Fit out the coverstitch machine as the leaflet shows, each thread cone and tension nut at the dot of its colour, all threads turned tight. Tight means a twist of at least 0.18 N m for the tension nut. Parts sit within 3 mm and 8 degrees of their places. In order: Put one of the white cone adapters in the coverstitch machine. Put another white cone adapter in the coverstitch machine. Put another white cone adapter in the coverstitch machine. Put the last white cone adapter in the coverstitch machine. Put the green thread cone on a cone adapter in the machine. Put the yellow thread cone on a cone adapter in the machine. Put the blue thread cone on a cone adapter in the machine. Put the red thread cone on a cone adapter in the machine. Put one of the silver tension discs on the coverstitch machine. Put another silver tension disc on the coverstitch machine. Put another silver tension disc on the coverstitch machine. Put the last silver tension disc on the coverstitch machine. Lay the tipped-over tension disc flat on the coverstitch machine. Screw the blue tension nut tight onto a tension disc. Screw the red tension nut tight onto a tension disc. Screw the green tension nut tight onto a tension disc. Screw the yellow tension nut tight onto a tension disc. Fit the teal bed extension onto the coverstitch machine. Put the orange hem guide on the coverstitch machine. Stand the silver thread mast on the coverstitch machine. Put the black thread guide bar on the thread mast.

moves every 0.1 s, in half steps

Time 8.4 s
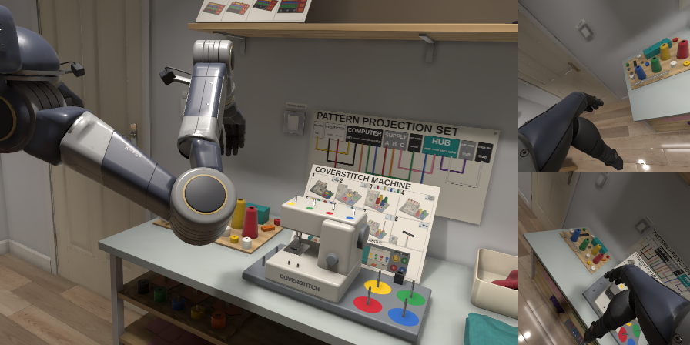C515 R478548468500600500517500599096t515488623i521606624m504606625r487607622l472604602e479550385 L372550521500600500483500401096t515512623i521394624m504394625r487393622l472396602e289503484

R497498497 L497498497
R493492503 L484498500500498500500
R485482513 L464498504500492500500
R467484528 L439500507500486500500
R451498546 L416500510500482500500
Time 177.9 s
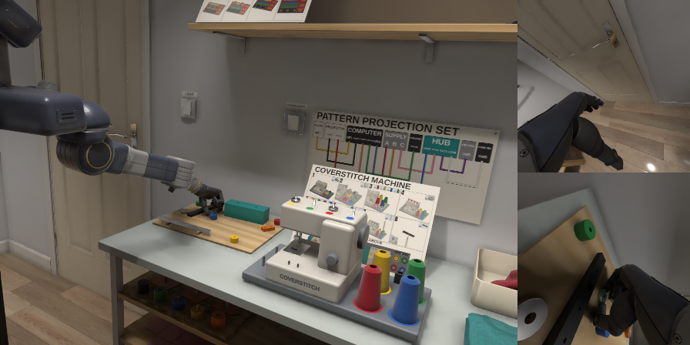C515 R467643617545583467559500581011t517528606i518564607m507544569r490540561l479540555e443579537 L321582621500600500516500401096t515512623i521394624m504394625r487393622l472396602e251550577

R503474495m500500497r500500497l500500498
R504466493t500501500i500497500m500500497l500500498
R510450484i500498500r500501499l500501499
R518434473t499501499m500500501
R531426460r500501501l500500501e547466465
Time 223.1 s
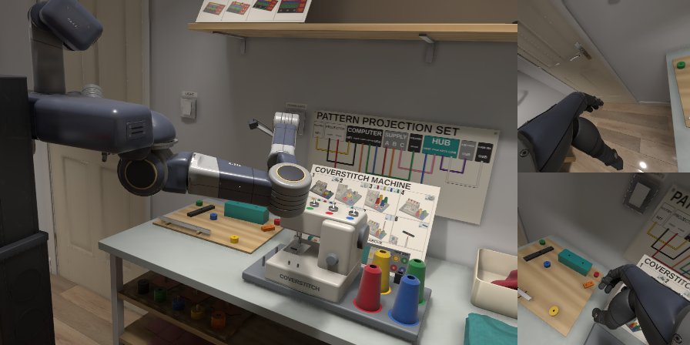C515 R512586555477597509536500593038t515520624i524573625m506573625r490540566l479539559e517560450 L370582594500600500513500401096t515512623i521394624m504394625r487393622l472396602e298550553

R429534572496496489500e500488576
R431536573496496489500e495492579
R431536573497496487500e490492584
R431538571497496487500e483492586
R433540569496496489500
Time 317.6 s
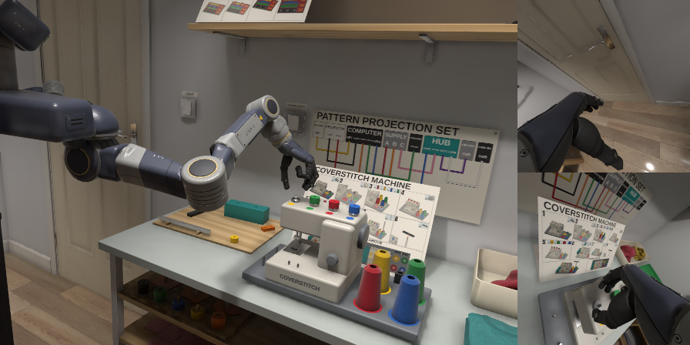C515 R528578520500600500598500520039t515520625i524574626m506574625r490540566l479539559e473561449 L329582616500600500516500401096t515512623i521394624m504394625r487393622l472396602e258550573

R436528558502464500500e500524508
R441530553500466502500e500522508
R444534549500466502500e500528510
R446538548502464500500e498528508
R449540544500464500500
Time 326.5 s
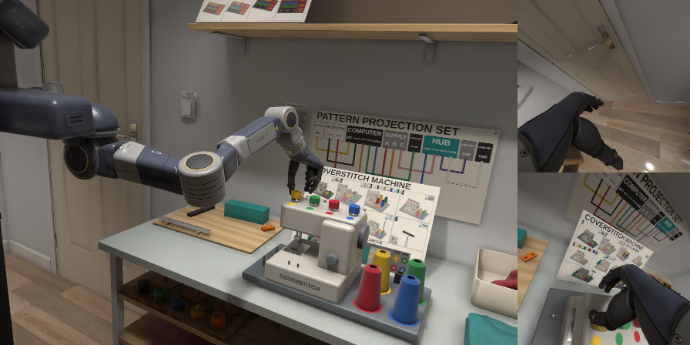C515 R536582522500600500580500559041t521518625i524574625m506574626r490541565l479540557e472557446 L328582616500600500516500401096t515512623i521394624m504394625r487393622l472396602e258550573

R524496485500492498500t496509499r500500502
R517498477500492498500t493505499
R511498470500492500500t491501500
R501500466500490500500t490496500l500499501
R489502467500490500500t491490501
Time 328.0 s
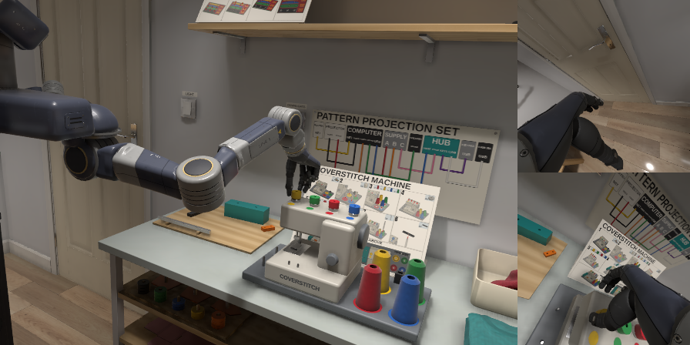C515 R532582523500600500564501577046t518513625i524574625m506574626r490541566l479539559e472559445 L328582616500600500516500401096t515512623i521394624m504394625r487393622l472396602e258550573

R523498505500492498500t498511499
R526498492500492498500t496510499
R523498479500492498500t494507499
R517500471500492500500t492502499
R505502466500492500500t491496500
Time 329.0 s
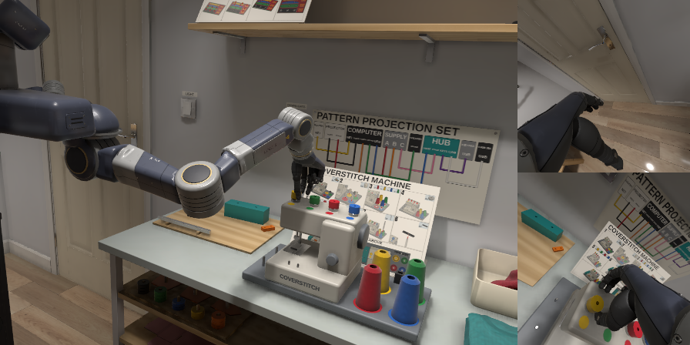C515 R534582516500600500552500585041t509518624i524574625m506574626r490541566l479539559e471561444 L329582616500600500516500401096t515512623i521394624m504394625r487393622l472396602e258550573

R473498510500492500500t506494501e497500495
R480500516500492500500t505499500e502496502
R487500520500492500500t504502500
R495500523500492500500t501506500
R505498522500492500500t501507500
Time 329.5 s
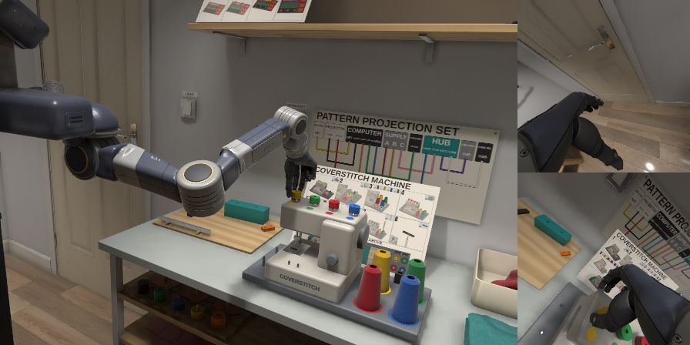C515 R530582521500600500545500589047t516512625i524574625m506574626r490541566l479539559e471561445 L329582616500600500516500401096t515512623i521394624m504394625r487393622l472396602e258550573

R515498518500492500500t499509500
R520498511500492500500t498510499
R527498500500492500500t495510499
R527498488500492498500t493507499
R524498477500492498500t490503499
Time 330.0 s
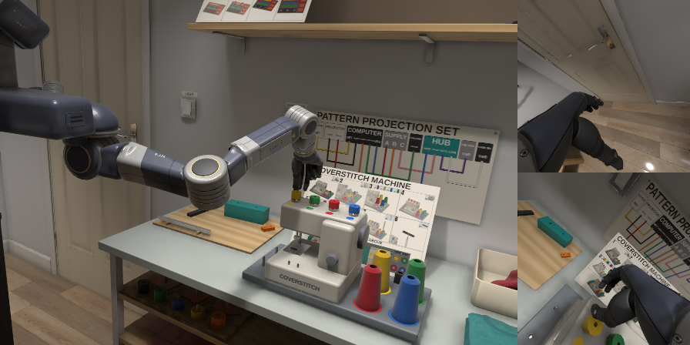C515 R535582524500600500537500593032t519527623i524574625m506574626r490541566l479539559e474560451 L328583616500600500516500401096t515512623i521394624m504394625r487393622l472396602e258550573

R513500468500492500500t490498500
R501502466500492500500t492493501
R491502467500492500500t495489502
R479502473500492500500t500486502
R473500484500492500500t503487502e490506479
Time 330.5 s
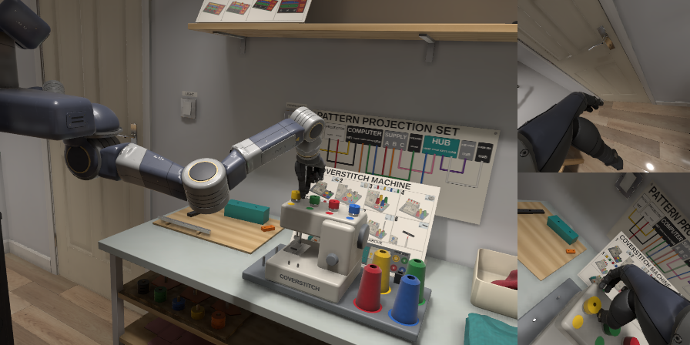C515 R534582517500600500530500595038t507522624i524574625m506574626r490541566l479539559e473561449 L329582616500600500516500401096t515512623i521394624m504394625r487393622l472396602e258550573

R468500495500492500500t506489501e492502482
R470498506500492500500t507494501
R475498513500492500500t507498500
R482498518500492500500t505501500
R489498522500492500500t503504500
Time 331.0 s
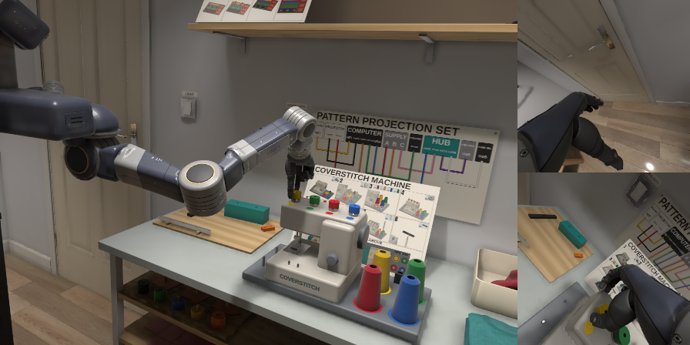C515 R528582520500600500523500597047t516513625i524574625m506574626r490541566l479539559e472562447 L329582616500600500516500401096t515512623i521394624m504394625r487393622l472396602e258550573

R499498522500492500500t501505500
R508498520500492500500t500506500
R517498514500492500500t498507500
R525498508500492498500t496508499
R528498496500492498500t492506499
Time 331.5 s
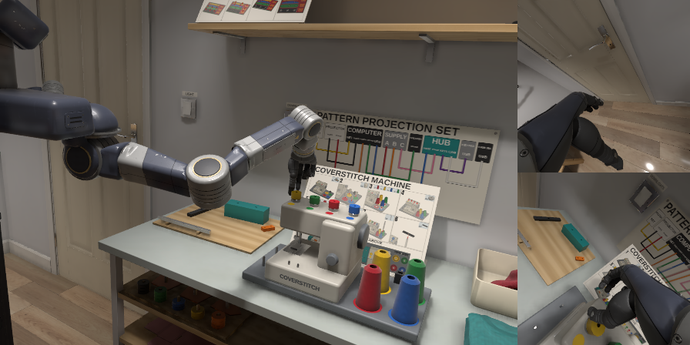C515 R530582525500600500516500599041t524519625i524574625m506574626r490541566l479539559e475560454 L328582616500600500516500401096t515512623i521394624m504394625r487393622l472396602e258550573

R526500485500490500500t490504499
R518502473500490500500t489498500
R510502465500492498500t490494501
R498502463500492500500t493489502
R487504466500492500500t498486502
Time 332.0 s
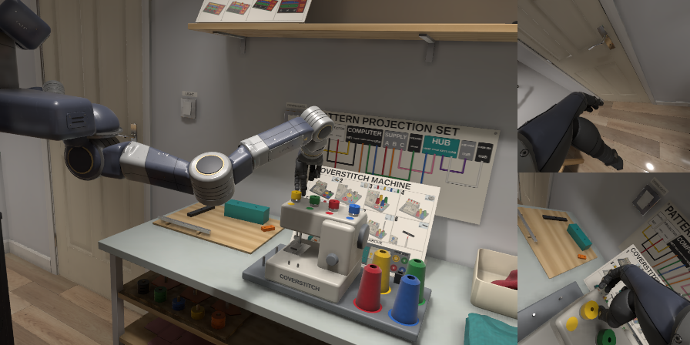C515 R534582520500600500506500600033t507526623i524574625m506574626r490541566l479539559e476559456 L329582616500600500516500401096t515512623i521394624m504394625r487393622l472396602e258550573

R477502476500492500500t502486502
R472500486500494500500t506489501
R481498494500496500500t508493501
Rt507498500
Rt505501500
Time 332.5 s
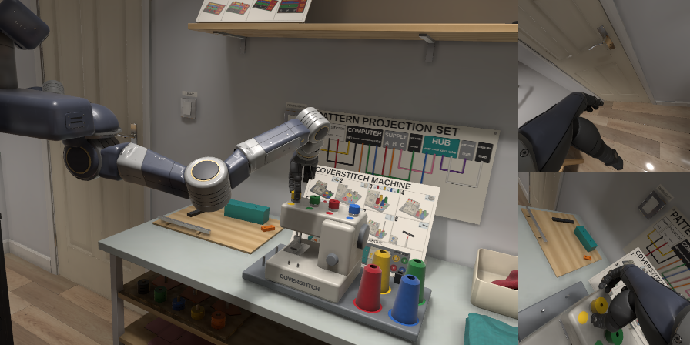C515 R530582517500600500502500600047t513513625i524574625m506574626r490541566l479539559e474561452 L329582616500600500516500401096t515512623i521394624m504394625r487393622l472396602e258550573

Rt502505500
R497498497t501506500
R487498501t500507500e498494491
R478498507t500507500e498500491
R478498518500500500500t501508500e498504498
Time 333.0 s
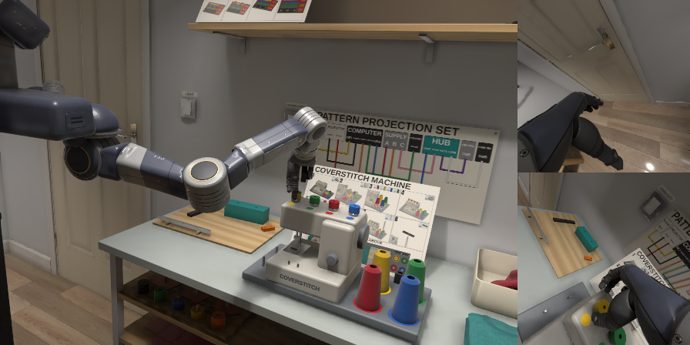C515 R528583518500600500502500600045t514515625i524574625m506574626r490541566l479539559e474561450 L329582616500600500516500401096t515512623i521394624m504394625r487393622l472396602e258550573

R482498525e504504509
R494498527t502510499e507498516
R506498528t500510498
R518498522t498509498
R524500511t496505499
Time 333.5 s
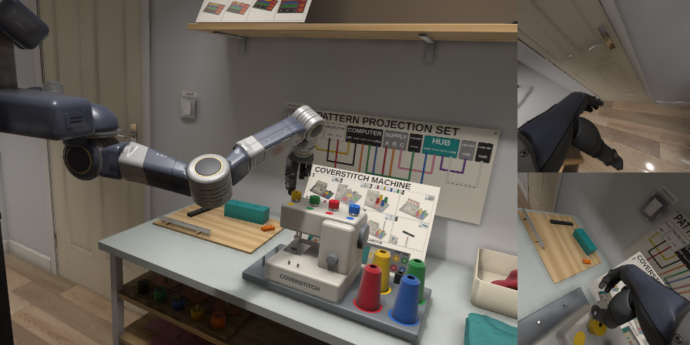C515 R528582525500600500502500600035t519524624i524574625m506574626r490541566l479539559e475560455 L329582616500600500516500401096t515512623i521394624m504394625r487393622l472396602e258550573

R527500498t495501500
R526500485t493498500
R520502476t493494501
R513502470t494490501
R501502466t497487502
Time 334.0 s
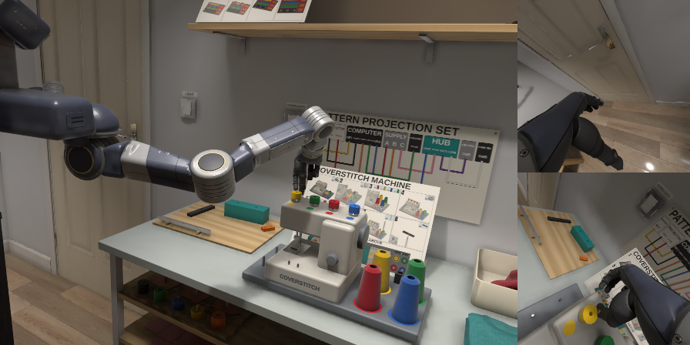C515 R534582522501600500502500600029t510530622i524574625m506574626r490541566l479539559e476558458 L329582616500600500516500401096t515512623i521394624m504394625r487393622l472396602e258550573

R489502467t500484502
R479502475t504485502
R472498486t507488502
R470498497t508494501
R472498506t506498501
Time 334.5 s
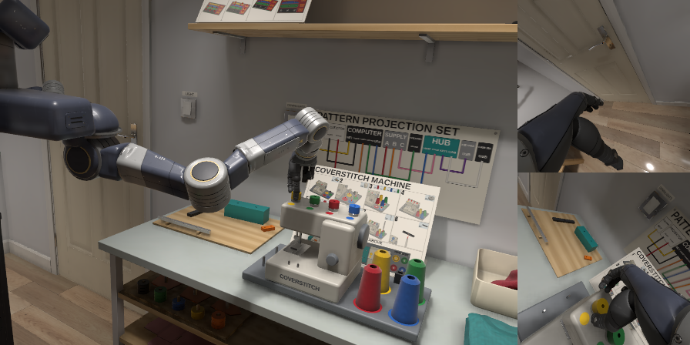C515 R528583518501600500502500600047t514512625i524574625m506574626r490541566l479539559e474561451 L329582616500600500516500401096t515512623i521394624m504394625r487393622l472396602e258550573

Rt502504500
R496500499t500506500
Rt499506499
Rt499505499
R496498501t499505499
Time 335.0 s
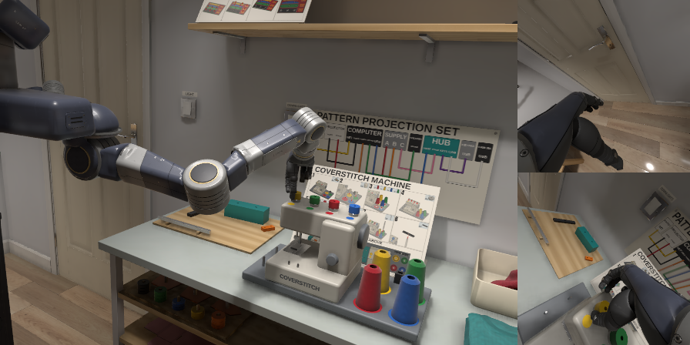C515 R528583518500600500502500600043t516516624i524574625m506574626r490541566l479539559e474562451 L329582616500600500516500401096t515512623i521394624m504394625r487393622l472396602e258550573

R495498505t499505500
R494498509t499506500
R493498513
R493498513t499508499e502494502
R493498513t499509499
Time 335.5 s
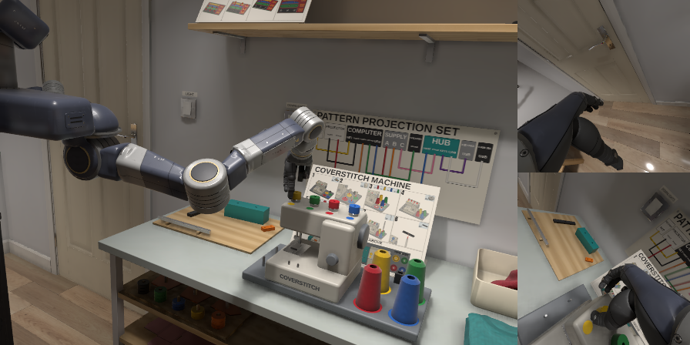C515 R526583520500600500502500600043t516516625i524574625m506574626r490541566l479539559e474562451 L329582616500600500516500401096t515512623i521394624m504394625r487393622l472396602e258550573

R499498512t498509499
R503498513
R506498511t496507499
R506498510
R507498508
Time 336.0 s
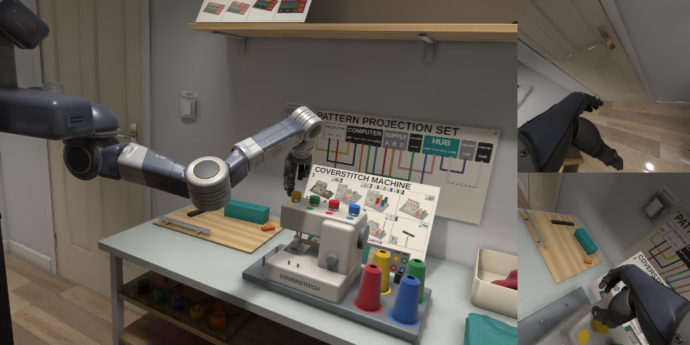C515 R527583523500600500502500600036t518524624i524574625m506574626r490541566l479539559e475561453 L329582616500600500516500401096t515512623i521394624m504394625r487393622l472396602e258550573

R509498504t494501499
R510498502t494499500
R512500501t494496500
R513500499t495494500
R513500497t495493500
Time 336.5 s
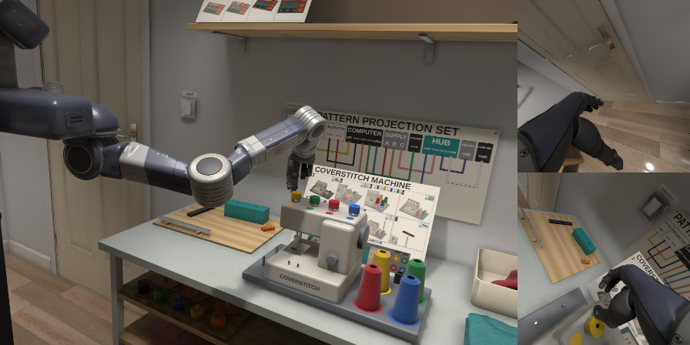C515 R529583526500600500502500600033t515526623i524574625m506574626r490541566l479539559e476560456 L328582616500600500516500401096t515512623i521394624m504394625r487393622l472396602e258550573

R514500493t495492501
R513500488t495491501
R511502486t496489501
R511502486t497487501
R512502484t499486501
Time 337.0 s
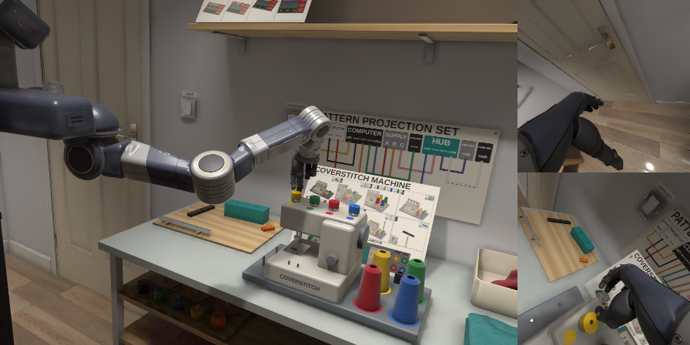C515 R533582525500600500502500600034t511526623i524574625m506574626r490541566l479539559e476559458 L329582616500600500516500401096t515512623i521394624m504394625r487393622l472396602e258550573

R508502481t500485501
R504502480t502484501
R500500480t504485502
R500500482t506488501
R498500481t508490501
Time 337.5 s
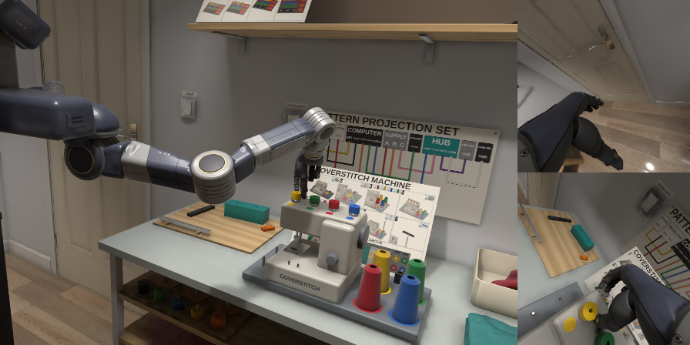C515 R534583521500600500502500600048t511511624i524574625m506574626r490541566l479539559e476559458 L329582616500600500516500401096t515512623i521394624m504394625r487393622l472396602e258550573

R495498485t508495501
R492496490t506500501
R490498492t504504500
R492498490t502506500
R490498490t502508500
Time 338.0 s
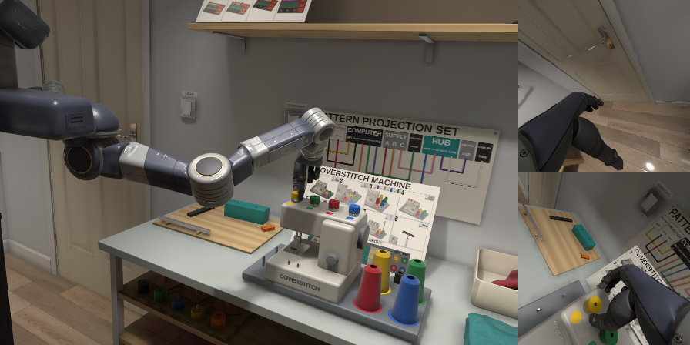C515 R533583518500600500502500600048t517512625i524574625m506574626r490541566l479539559e476560455 L329582616500600500516500401096t515512623i521394624m504394625r487393622l472396602e258550573

R487498493t501508500
R485498495t502508499
R484498497t502507499
R486498499t503507499e498498491
R489496502t503507499
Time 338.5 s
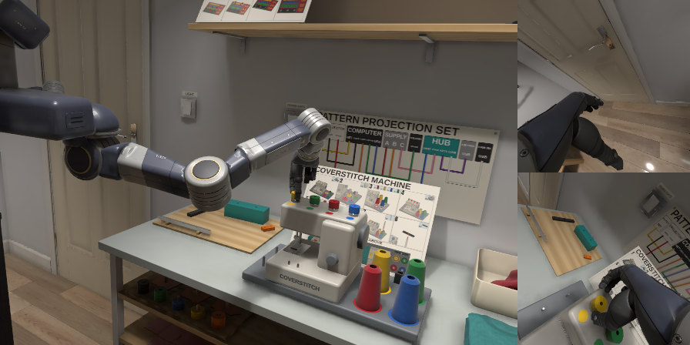C515 R531583517500600500502500600043t515516625i524574625m506574626r490541566l479539559e474561452 L329582616500600500516500401096t515512623i521394624m504394625r487393622l472396602e258550573

Rt503508499
hold
Rt503508499
R496496499t502503500i500496501m500494500
R496496489t501501500i500489500m500487500
R494494480t500501500i500488500m500487500
R495494485t500503500i500498500m500499500
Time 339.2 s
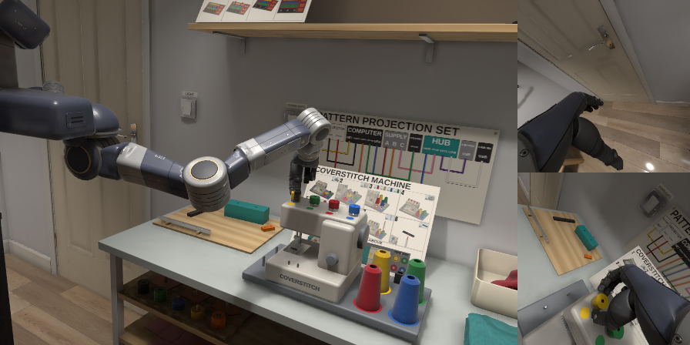C515 R530583515500600500502500600034t516518624i524567626m506566626r490541566l479539559e474561450 L329582616500600500516500401096t515512623i521394624m504394625r487393622l472396602e258550573

Rt500513498i499498499m500499498r500500498l500500499
R499498496t501522496i499495498m500493496r500500497l500500497
Rt502529491i498488496m500487494
R498498498t502519494i499491497m500490495r500500497l501500497
R498498500500510500500t501516496m499489496r500500497l501501498
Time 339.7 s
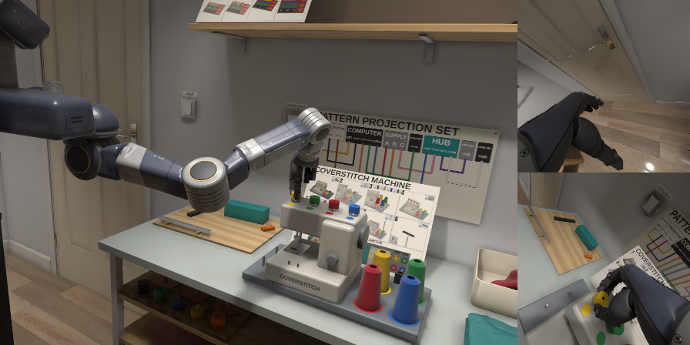C515 R530583514500600500502500600021t516529623i523564625m506565625r490541564l479539557e474561450 L329582616500600500516500401096t515512623i521394624m504394625r487393622l472396602e258550573

R498498500500548500500t501515496m499489496l501501498
R498498498500586500500i499492498r500500497l500500498e472508443
R499498496500600500500t503519494i498491498m500488496l500500498
R499500496500602500500t504522493i498490497m500487495r500500497l500500498e487524483
R499500496500604498500t506524491i498489496m499484493r500501497l500501498e502526509
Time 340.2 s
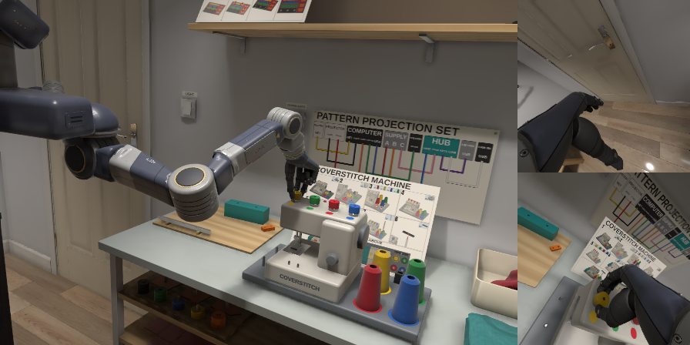C515 R530583515500600500568500573021t512529623i524562625m507566626r490540559l479540553e469564441 L328582616500600500516500401096t515512623i521394624m504394625r487393622l472396602e258550573

R501498494500596498500t507524492
R502498492500558500500t510524492l500501499
Ri498491497m499482492r499501499l500501499
R500498490498506500500t512524491
hold
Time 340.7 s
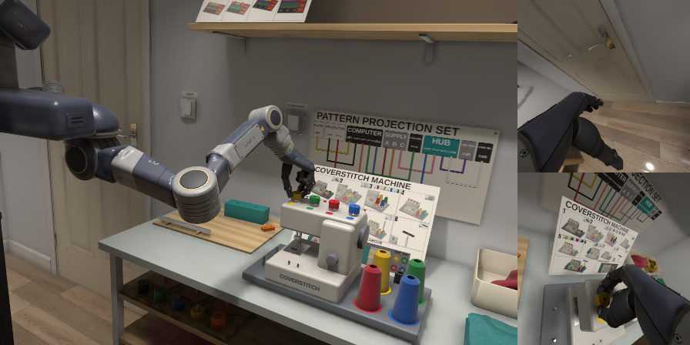C515 R530583515501600501593499537019t510529623i524560624m507566626r490542557l478541551e470564442 L329582616500600500516500401096t515512623i521394624m504394625r487393622l472396602e258550573

Rt513524491r500501499
Rt510517495i498494498m499487495
R500496490t502505499i499498499m499496499
Rt499499500i500501500m500501500r500499500
Rt499498500i500502500m500502500
